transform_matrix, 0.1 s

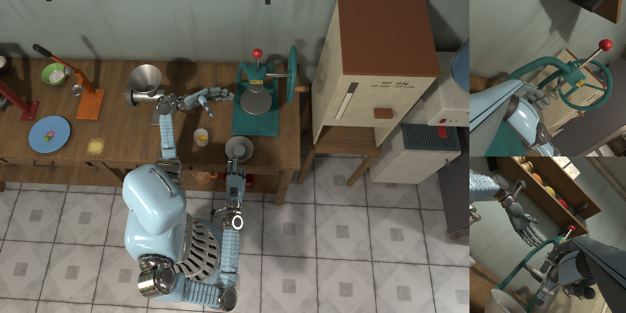R 277 305 152, 6 74 -67, -1 67 74, 40, tips 16 61 127, 26 118 127, 7 117 127, -9 63 72, -20 60 63. L 214 536 299, 80 -59 -11, -58 -81 9, 108, tips 16 -23 126, 25 -155 127, 6 -155 128, -11 -156 122, -28 -156 103. Camera 366 -231 1571, -6 38 -92, 100 6 -4
right matrix: -0.998 -0.011 0.058 0.277 0.035 0.674 0.738 0.305 -0.047 0.739 -0.672 0.152; gripper: 0.040; thumb: 0.016 0.061 0.127; index: 0.026 0.118 0.127; middle: 0.007 0.117 0.127; ring: -0.009 0.063 0.072; little: -0.020 0.060 0.063
left matrix: 0.142 -0.583 0.800 0.214 0.010 -0.808 -0.590 0.536 0.990 0.092 -0.108 0.299; gripper: 0.108; thumb: 0.016 -0.023 0.126; index: 0.025 -0.155 0.127; middle: 0.006 -0.155 0.128; ring: -0.011 -0.156 0.122; little: -0.028 -0.156 0.103

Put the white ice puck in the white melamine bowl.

done
